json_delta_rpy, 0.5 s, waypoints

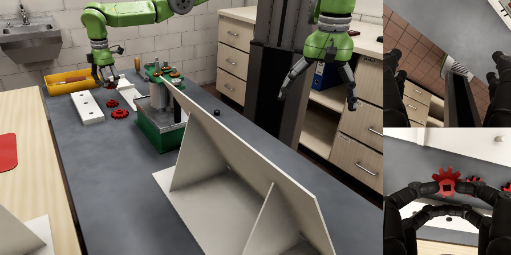R 530 -406 909, 1 0 -100, 10 99 0, 17, tips 19 -16 131, 18 17 131, -18 5 129, -18 -6 129. L 455 335 1060, 0 0 -100, 32 -95 0, 126, tips 18 74 147, 18 -74 147, -18 -74 147, -18 74 147. Base. Camera 1094 508 1345, -65 -56 -52, -65 76 -1

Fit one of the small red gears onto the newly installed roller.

{"right": {"position": {"x": -11.8, "y": 97.5, "z": 81.6}, "rotation": {"roll": 0.4, "pitch": 0.3, "yaw": -40.5}, "grip": 0.02, "thumb": {"thumb_x": -0.3, "thumb_y": 12.1, "thumb_z": -6.5}, "index": {"index_x": 0.0, "index_y": -19.3, "index_z": -10.7}, "middle": {"middle_x": 0.0, "middle_y": -15.2, "middle_z": -10.2}, "ring": {"ring_x": 0.0, "ring_y": 15.1, "ring_z": -10.3}}, "left": {"position": {"x": -0.1, "y": 1.1, "z": -0.7}, "rotation": {"roll": -0.1, "pitch": 0.0, "yaw": 0.0}}}
